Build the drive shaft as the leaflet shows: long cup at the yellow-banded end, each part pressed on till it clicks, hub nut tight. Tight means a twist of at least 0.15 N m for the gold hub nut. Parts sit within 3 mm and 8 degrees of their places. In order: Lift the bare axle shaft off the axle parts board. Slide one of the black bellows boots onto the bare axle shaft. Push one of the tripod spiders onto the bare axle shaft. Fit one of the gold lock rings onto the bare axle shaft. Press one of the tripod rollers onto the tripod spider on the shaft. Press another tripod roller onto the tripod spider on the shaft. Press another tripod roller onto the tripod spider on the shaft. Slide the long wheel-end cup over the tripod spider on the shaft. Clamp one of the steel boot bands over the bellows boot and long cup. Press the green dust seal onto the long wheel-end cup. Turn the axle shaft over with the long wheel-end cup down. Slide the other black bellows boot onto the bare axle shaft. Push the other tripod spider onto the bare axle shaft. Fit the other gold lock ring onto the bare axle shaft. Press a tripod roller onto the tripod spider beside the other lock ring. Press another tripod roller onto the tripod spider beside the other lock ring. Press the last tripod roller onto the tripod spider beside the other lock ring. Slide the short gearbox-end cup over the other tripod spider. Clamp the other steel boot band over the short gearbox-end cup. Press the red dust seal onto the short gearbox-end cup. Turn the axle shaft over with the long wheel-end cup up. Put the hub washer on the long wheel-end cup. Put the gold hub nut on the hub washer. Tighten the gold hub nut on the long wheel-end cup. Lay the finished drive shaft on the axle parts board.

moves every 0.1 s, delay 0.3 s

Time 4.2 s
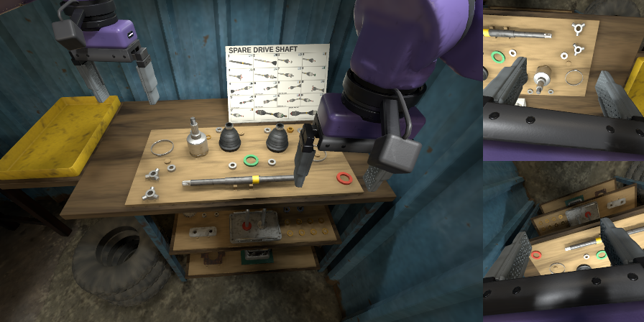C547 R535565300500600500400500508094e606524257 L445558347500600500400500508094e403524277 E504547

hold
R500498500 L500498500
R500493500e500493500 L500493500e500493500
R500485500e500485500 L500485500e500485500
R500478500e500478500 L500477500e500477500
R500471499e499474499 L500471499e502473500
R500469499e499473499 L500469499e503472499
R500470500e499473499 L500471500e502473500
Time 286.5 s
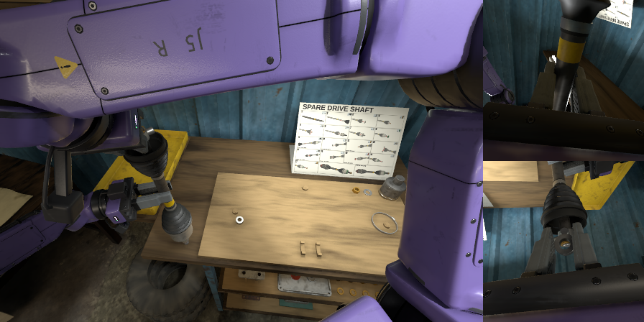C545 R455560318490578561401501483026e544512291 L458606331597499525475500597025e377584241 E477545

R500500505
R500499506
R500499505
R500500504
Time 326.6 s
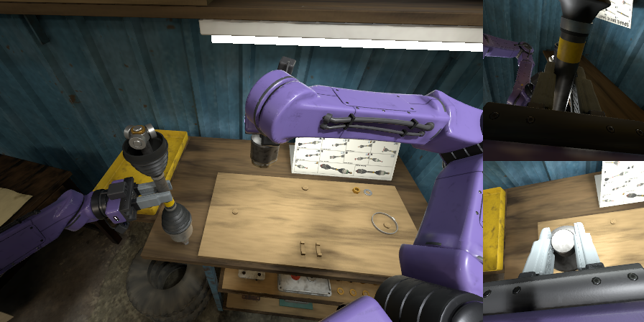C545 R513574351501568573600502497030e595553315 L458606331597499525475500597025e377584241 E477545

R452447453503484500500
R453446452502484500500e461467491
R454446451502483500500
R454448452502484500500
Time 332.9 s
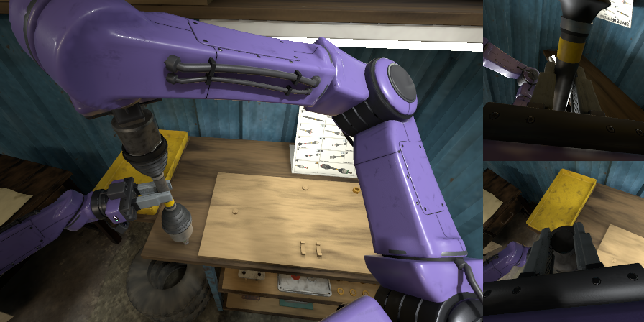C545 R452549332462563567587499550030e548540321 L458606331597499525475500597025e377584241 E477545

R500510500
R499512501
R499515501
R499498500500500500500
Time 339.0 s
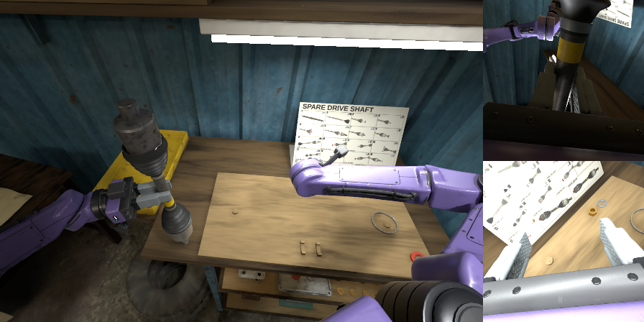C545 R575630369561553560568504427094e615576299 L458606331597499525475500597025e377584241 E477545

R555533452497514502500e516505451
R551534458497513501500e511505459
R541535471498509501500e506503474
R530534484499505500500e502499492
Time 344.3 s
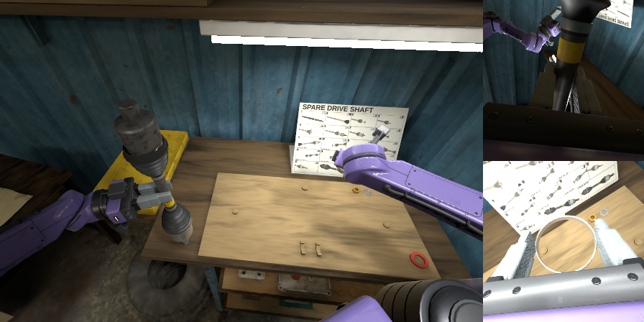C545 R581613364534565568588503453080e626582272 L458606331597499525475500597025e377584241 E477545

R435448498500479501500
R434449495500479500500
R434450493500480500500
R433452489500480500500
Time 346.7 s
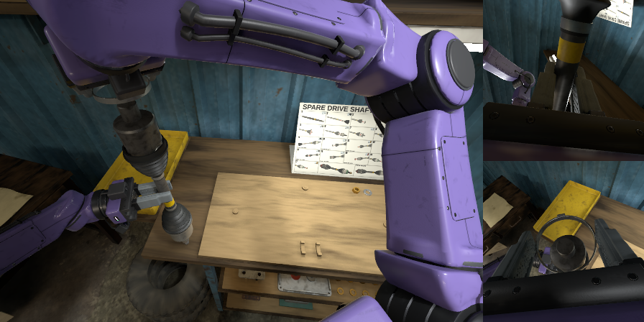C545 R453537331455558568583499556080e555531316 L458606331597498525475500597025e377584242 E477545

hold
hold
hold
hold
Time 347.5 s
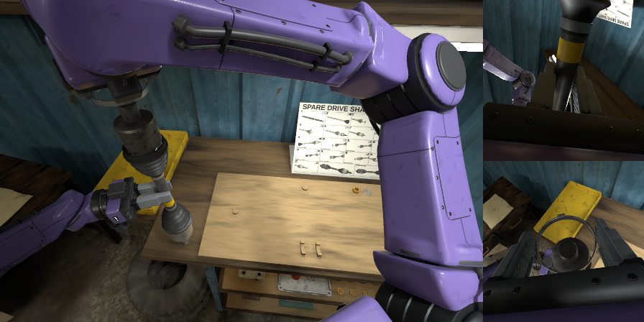C545 R452538332455558568583500556080e554531316 L458606331597499525475500597025e377584241 E477545

hold
R501504499
R502510498
R502524497501500500500
R501536498e504512508
R501543499e503515510
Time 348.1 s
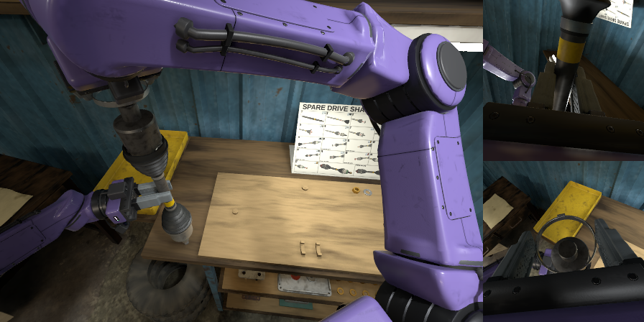C545 R452539332455558568583499556080e554532316 L458606331597499525475500597025e377584241 E477545

R501544500e502516511
R501538499e502513509
R500531499
R500522499500500499500
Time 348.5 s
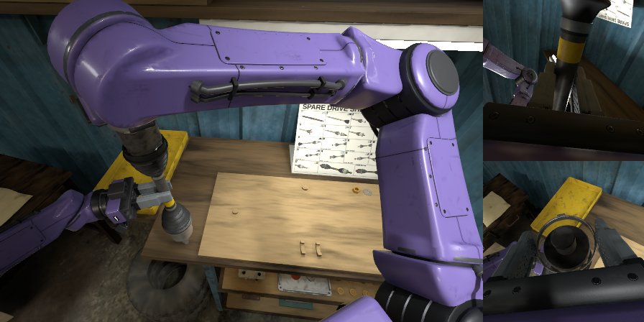C545 R452551332455557569583499556080e556535318 L458606331597499525475500597025e377584241 E477545

R500514499
hold
hold
hold
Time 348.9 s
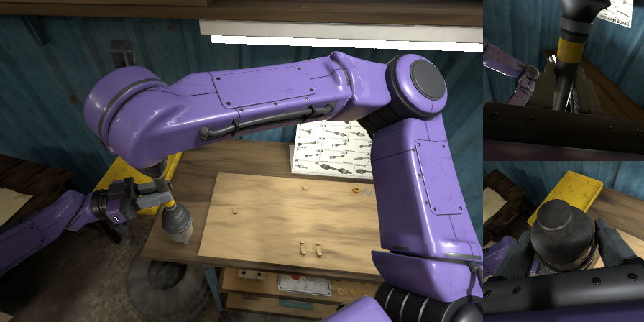C545 R452562332455557569583499556080e556539321 L458606331597499525475500597025e377584241 E477545

R501500499
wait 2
R500501499
R500503499500500501500
R500505499
R500506499
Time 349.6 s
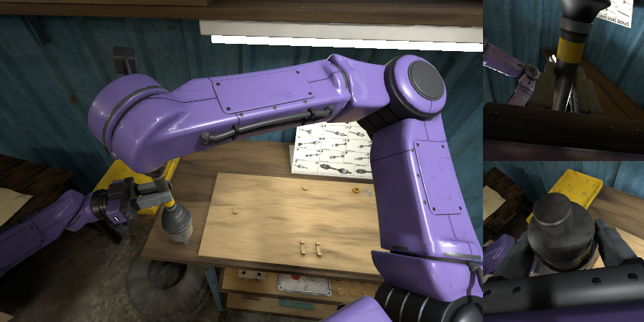C545 R453563331455557568583498556080e556539321 L458606331597499525475500597025e377584241 E477545

R500506499
R500507499
R500507499
R500507499
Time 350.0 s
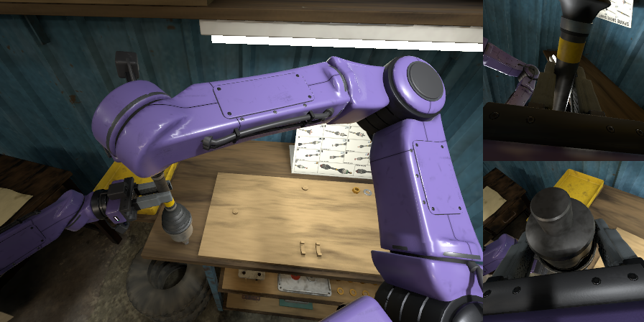C545 R452564331455557568583499556080e556540322 L458606331597499525475500597025e377584241 E477545

R501506500
R500509500
R500511500
R499513501e498507504
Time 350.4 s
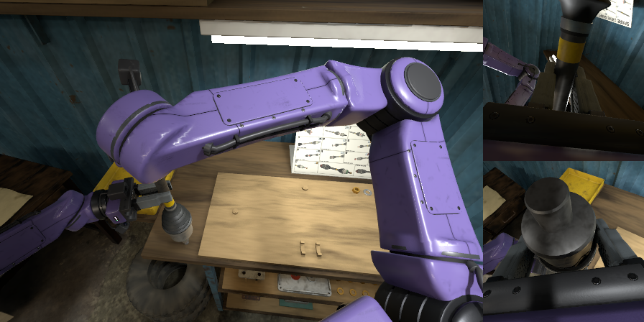C545 R452566331455557569583499556080e556540322 L458606331597499525475499597025e377584241 E477545

R499516501
R498517502
R499501502499500500500
R499501502498500499500
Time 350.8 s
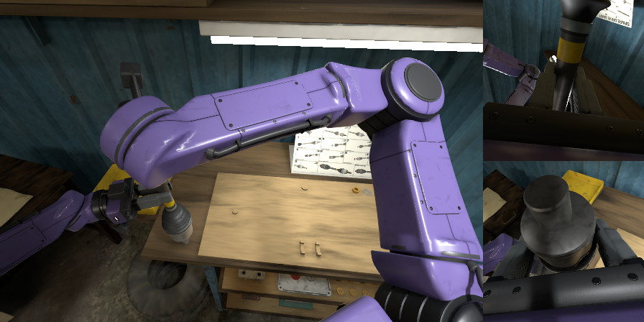C545 R453567331454555570583499556081e556541323 L458606331597499525475499597025e376584242 E477545

hold
R499501501
hold
hold
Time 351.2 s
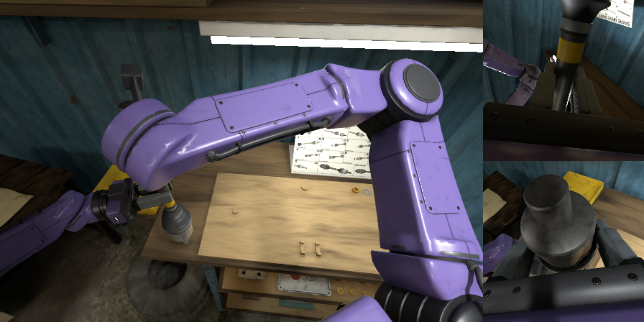C545 R453567331454555570583499556081e556541323 L458606331597499525475499597025e376584242 E477545

R500501499498500499513
hold
hold
hold
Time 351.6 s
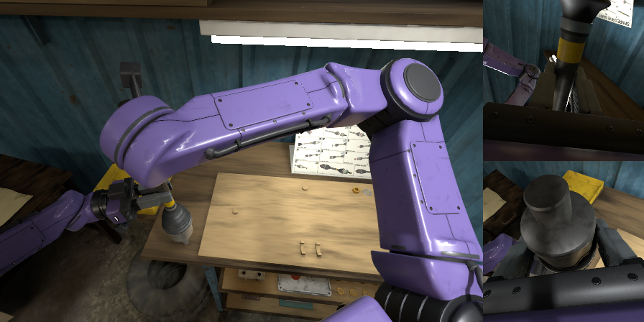C545 R453567331454555570583499556081e556541322 L458606331597499524476499597025e377584242 E477545

hold
R502498496
R504495494
R510488485
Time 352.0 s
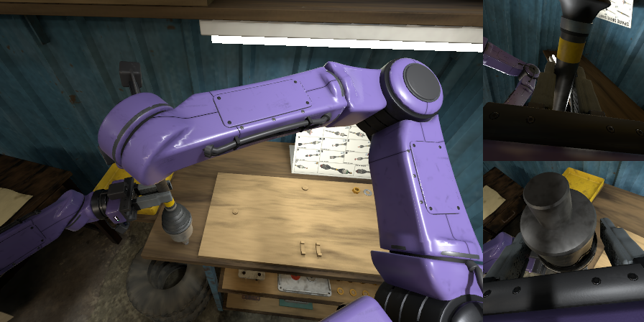C545 R453567331455557569583499556094e556540322 L458606331597499525475500597025e377584241 E477545

R516481476e510486491
R522475468e513481487
R525472464499500500500e515479485
R529479472496502500500e520483486
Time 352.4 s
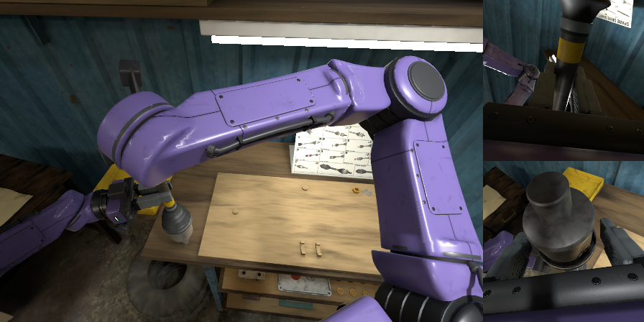C545 R454566329454557568583499556094e557539321 L458606331597499525475500597025e377584241 E477545

R533490483492504501474e526492490
R539510504486508501500e536509499
R546528523480512502500e544524505
R551542536476515502500e550536507
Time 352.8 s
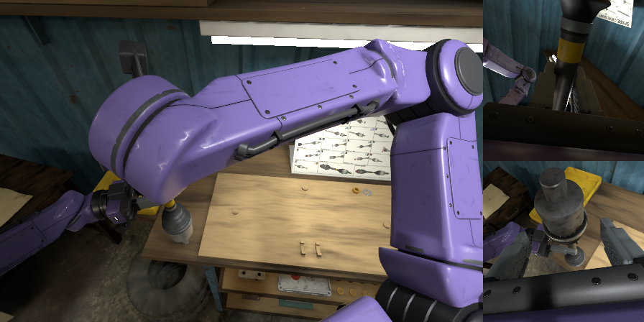C545 R461558319454557568583500556094e563533317 L458606331597499525475500597025e377584242 E477545

R554547540474517503500e552541504
R555548539475519502500e549539498
R557547536478522500500e544535493
R558547534480524498500e539532490
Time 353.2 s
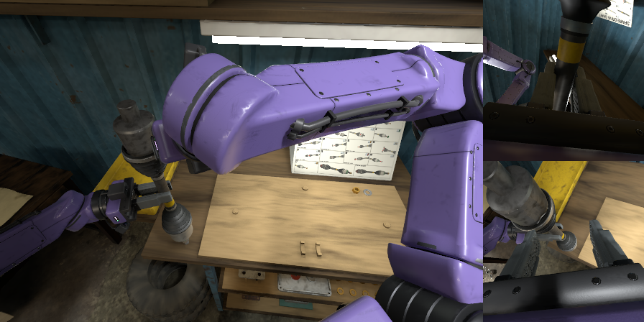C545 R477564323461570560589513544068e577539317 L458606331597498525475500597025e377584242 E477545

R560547532481525497500
R562547530483527496500
R565546526485528495500
R568545522488530494500
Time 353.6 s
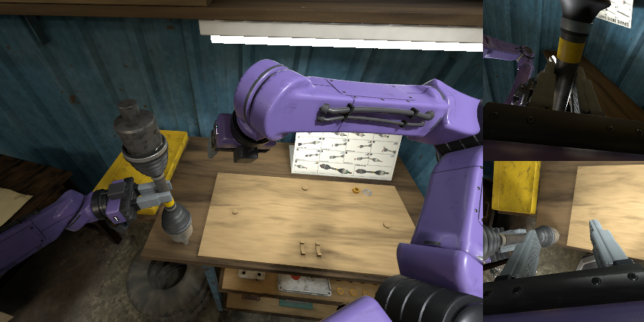C545 R496581337472584546596523515068e593552315 L458606331597499525475500597025e376584241 E477545

R569544519489531494500
R570543514491531493500
R571543510493532493500
R573541505495532492500
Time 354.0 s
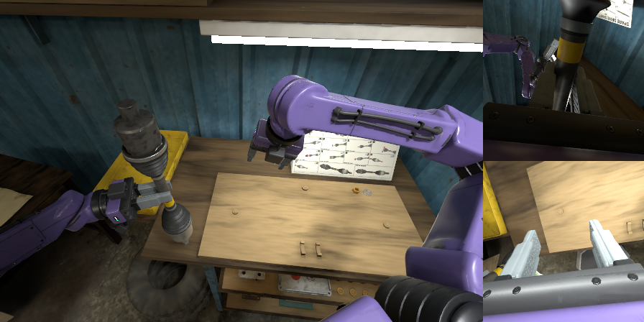C545 R519597346490593535596519479068e605561309 L458606331597499525475500597025e377584241 E477545

R574540501496533492500
R575538495497533491500
R575537490498532491500
R575535484499532491500e520521459
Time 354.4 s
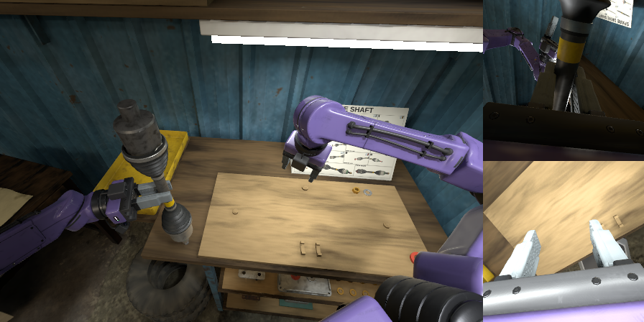C545 R543612350508596526582509443068e614570300 L458606331597499525475500597025e377584241 E477545

R574533480500531491500
R574531476501531491500
R574529473501530491500
R572527468502529491500
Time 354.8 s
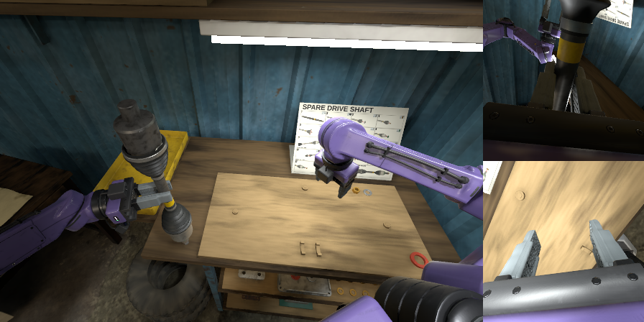C545 R569626348525595516554500416068e622579287 L458606331597499525475500597025e377584241 E477545

R571525464501527491500
R569524460502526491500
R569522459502526491500e499510447
R566523459502525492500e495512452
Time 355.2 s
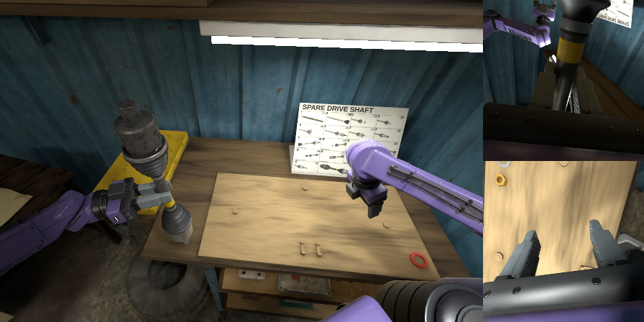C545 R592636340536593506525497403068e626585270 L458606331597499525475500597025e377584241 E477545

R562525461501523493500
R549529470501517494500
R534533480500510496500
R519529490500505497500
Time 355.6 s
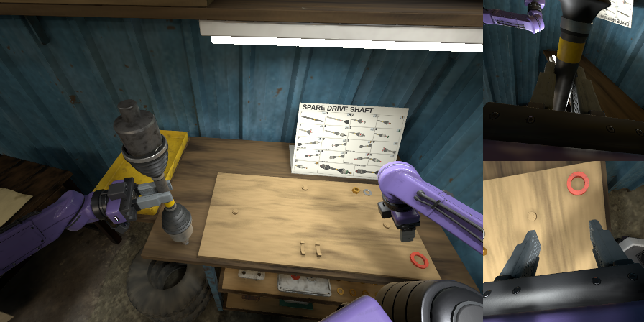C545 R619645324546588493489498401068e626589251 L458606331597499525475500597025e377584242 E477545

R510520496e498507499
R504510499e499505498
R501504500501500500500
R500501499
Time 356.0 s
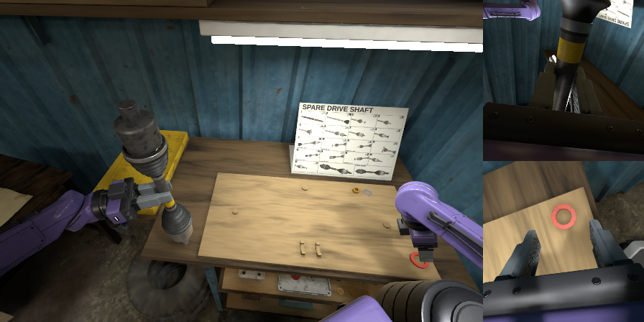C545 R632656316549586486473500404068e624591244 L458606331597499525475500597025e377584241 E477545

hold
hold
R502502499
R504506499
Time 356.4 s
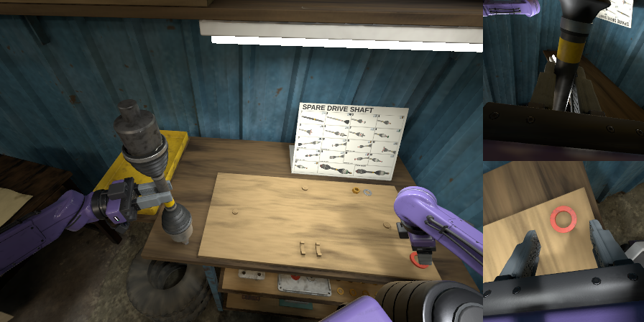C545 R633659316549586486472500404068e624592243 L458606331597499525475500597025e377584241 E477545

R510515498500500499500
R514523497
R518528496499499498500
R518528496e499506501
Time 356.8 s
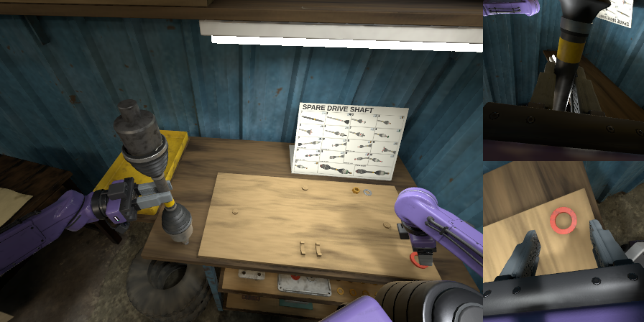C545 R634660315549586486472500404068e624592243 L458606331597499525475500597025e377584241 E477545

R515523496e498507501
R510517497
R506511497
R504506498
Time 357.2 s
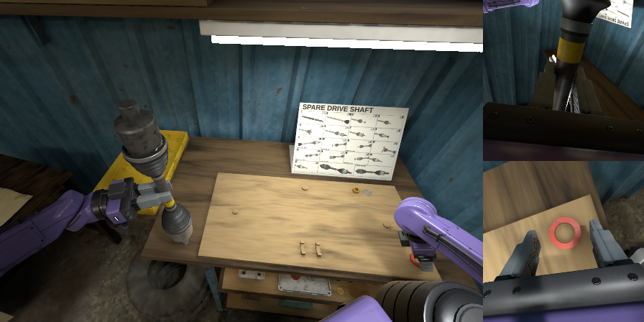C545 R640669314551585485473500404068e624593244 L458606331597499525475500597025e377584241 E477545

hold
R501501500500500500472
R500500500
hold
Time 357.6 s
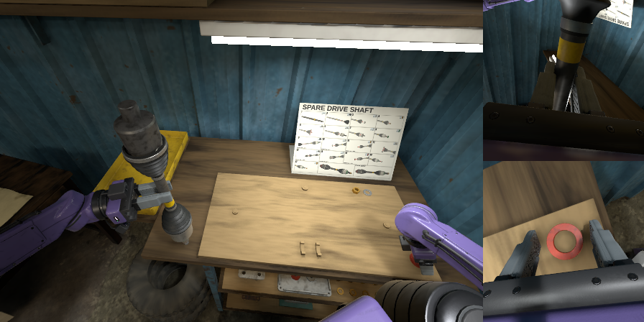C545 R642674313551585486473500404068e624595244 L458606331597499525475500597025e377584241 E477545

hold
R500499500
R500496500
R500491500
R498480500
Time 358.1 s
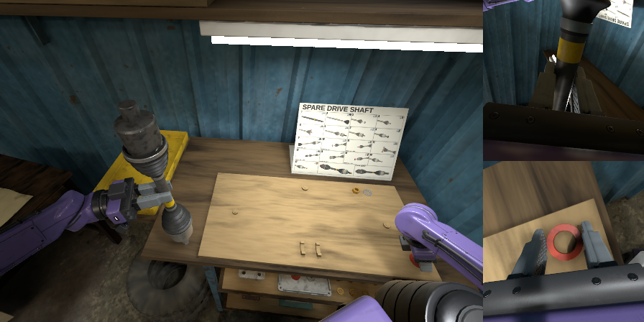C545 R643674313551585485473500404048e624595244 L458606331597499525475500597025e377584241 E477545

R494471502499498502500e500495493
R480468508496492506500e501496499
R463471516493486511500e503496510
R445478524490479515500e506494525
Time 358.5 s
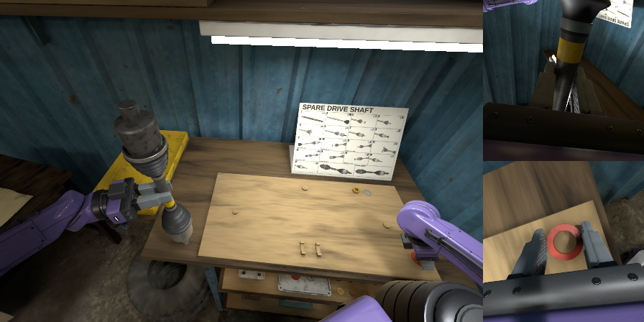C545 R642669314551585486473500404048e624594243 L458606331597499525475500597025e377584241 E477545

R433482528488475519500e507493536
R427483530487472520500e506493544
R425481529488471521500
R425478527491471520500
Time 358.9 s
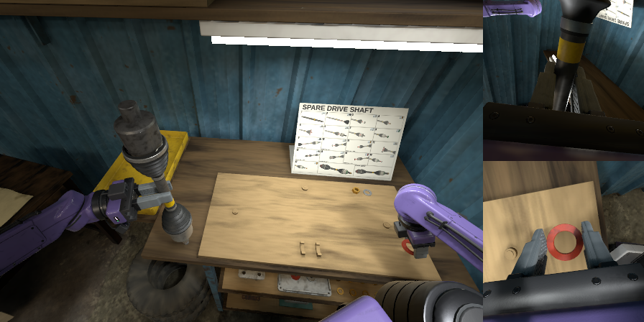C545 R629660320542590487492489401048e625592246 L458606331597499525475499597025e377584242 E477545

R424476524494471520500
R424474522496472519500
R425472521497472519500
R426469519499472517500
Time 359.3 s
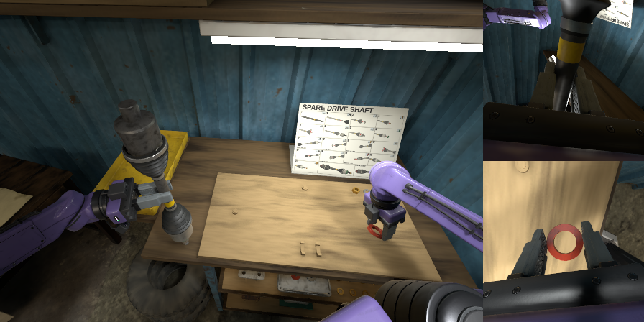C545 R603653330524596486530479407048e626589261 L458606331597499525475500597025e377584241 E477545

R426466516501473516500
R427463513503474515500
R428461511504474515500
R429459509506475514500
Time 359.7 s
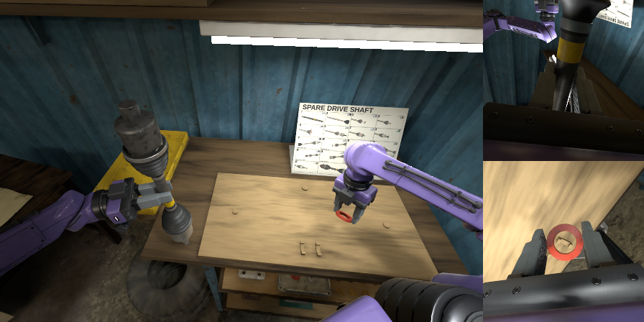C545 R580645336510599488559485421048e625585276 L458606331597499525475500597025e377584241 E477545

R431456506508475512500
R433454503509476510500
R435451500510477509500
R435450499511478508500
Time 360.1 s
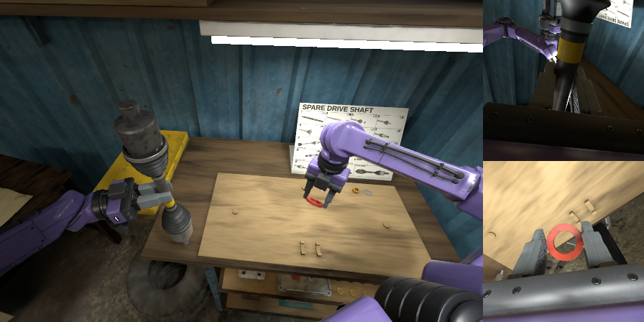C545 R552630341494600494584502446048e621579290 L458606331597499525475500597025e377584241 E477545

R436448497511478508500
R439447494512479506500
R442444491513479505500
R444443488514480503500
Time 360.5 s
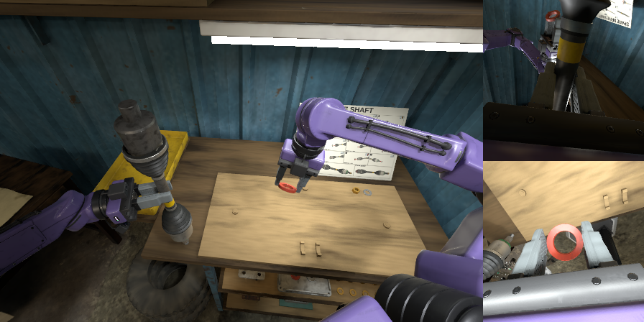C545 R529613342485599503595515473048e613568301 L458606331597499525475500597025e377584241 E477545

R445442486514481502500
R446442485514482501500
R447441484514482501500e459463509
R449440482514483500500e458464505
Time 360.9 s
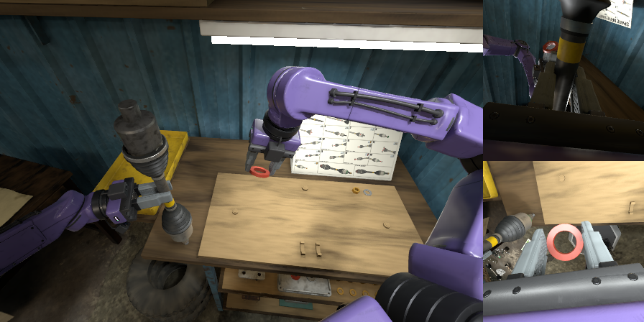C545 R511596339479597513598521497048e603555309 L458606331597499525475500597025e377584241 E477545

R452439480514484499500
R455438478514485498500
R457438476514485497500
R457438475515485497500
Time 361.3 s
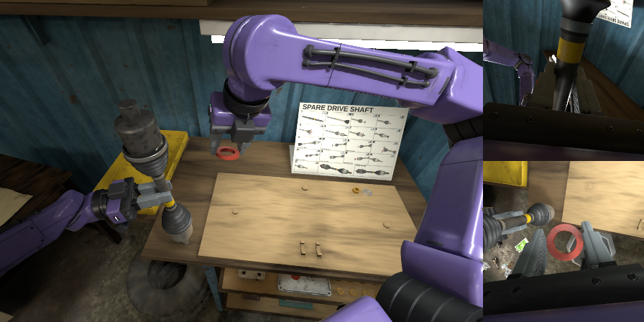C545 R491572333475593525595519525048e588541313 L458606331597499525475500597025e377584241 E477545

R457439475515486497500e454468484
R459446479514487497500
R462457484511489497500
R468477494508492499500
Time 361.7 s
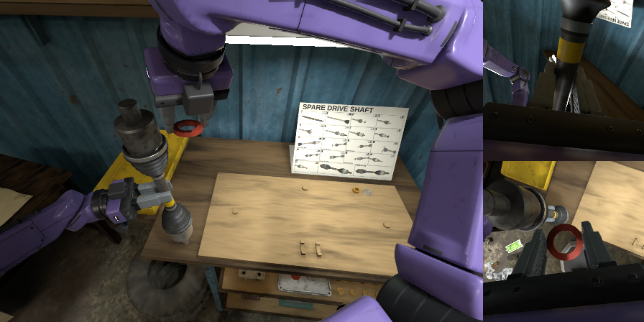C545 R475551325473589536589509544048e573527309 L458606331597499525475500597025e377584241 E477545

R474496502
R483507507
R491508506
R497504503500500500500
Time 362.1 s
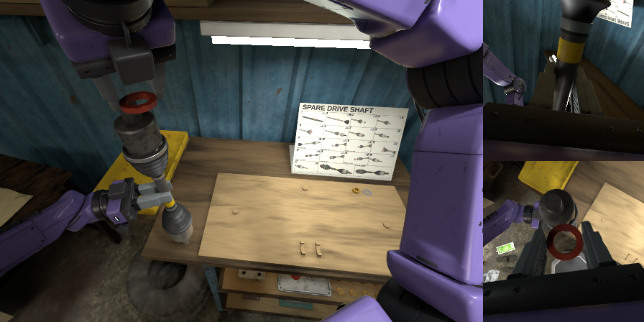C545 R462538320471585544583500556048e558519304 L458606331597498525475499597025e377584242 E477545

hold
R500500499
hold
hold
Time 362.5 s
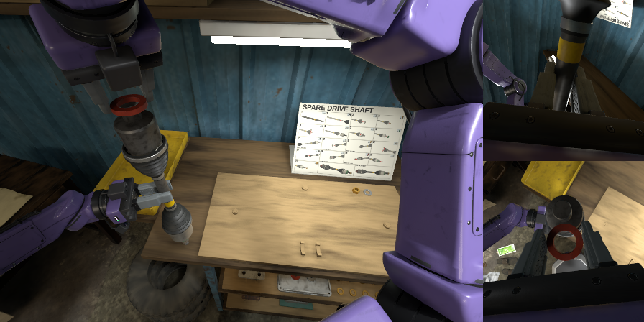C545 R459540322470585544583500556048e554520305 L458606331597499525475500597025e377584241 E477545

R498500504
R496501507501500500500
R490503514
R486505520
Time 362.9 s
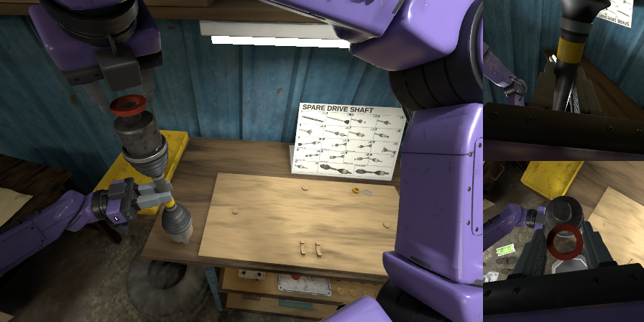C545 R459540322471585544583500556048e554520305 L458606331597499525475500597025e377584241 E477545

R484507523
R486509520501500500500e486510509
R491511513
R496512506
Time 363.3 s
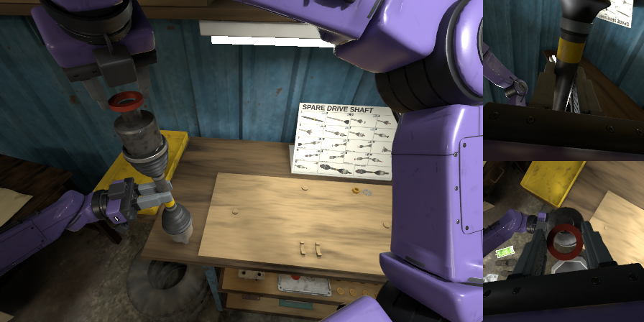C545 R455541327471585544583499556048e551521306 L458606331597499525475500597025e377584242 E477545

R500510501
R501508499
hold
hold
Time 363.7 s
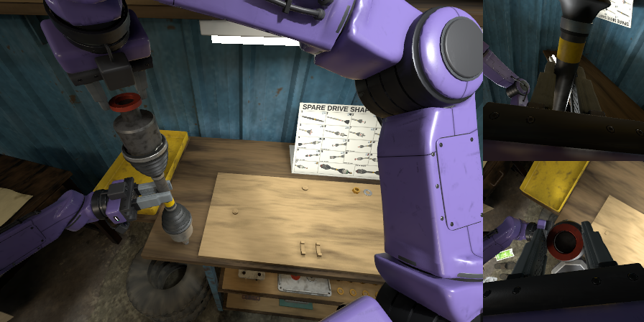C545 R452545332471584545583499556048e548524309 L458606331597499525475500597025e377584241 E477545

hold
hold
hold
R501501499500500499500
R501502498
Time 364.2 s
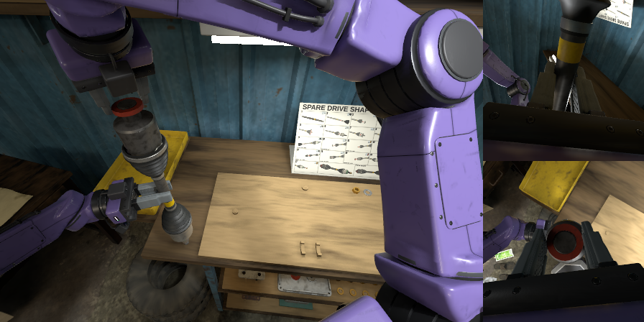C545 R452547332471584545583499556048e548525310 L458606331597499525475500597025e377584241 E477545

R501504498
R501505499
R500506499499500500500
R501507500
R500507500
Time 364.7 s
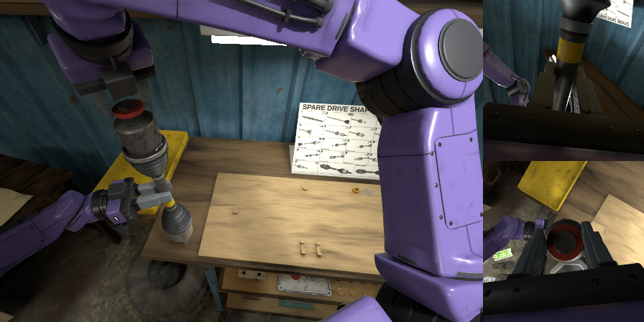C545 R452548332472585545583498556048e548524310 L458606331597499525475500597025e377584241 E477545

R500507500
R500507499
R500507499
R501507499
